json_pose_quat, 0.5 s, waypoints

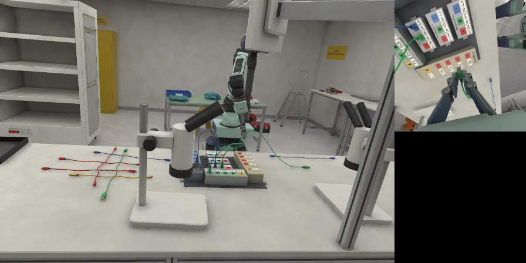R 485 -32 198, 2 26 -97, -100 8 1, 15. Base. Camera 1760 -433 606, -95 11 -31, 9 99 8
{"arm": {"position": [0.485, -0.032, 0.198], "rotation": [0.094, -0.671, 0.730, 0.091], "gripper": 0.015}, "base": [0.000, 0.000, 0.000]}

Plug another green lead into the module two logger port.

{"arm": {"position": [0.506, -0.140, 0.206], "rotation": [0.236, -0.663, 0.669, 0.238], "gripper": 0.000}}
